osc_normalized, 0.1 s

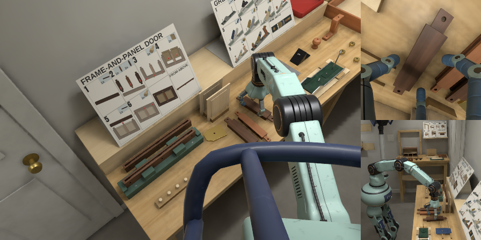R 653 -189 892, 0 0 -100, -43 91 0, 78, tips 0 -47 147, 41 24 147, -40 23 147. Base. Camera 26 263 1890, 56 -11 -82, -32 -94 -10

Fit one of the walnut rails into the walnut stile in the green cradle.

[-0.003, 0.000, -0.036, 0.000, 0.000, 0.000, -0.10, 0.000, 0.000, 0.000, 0.000, 0.000, 0.000, 0.000, 0.000, 0.000, 0.000, 0.000, 0.000]
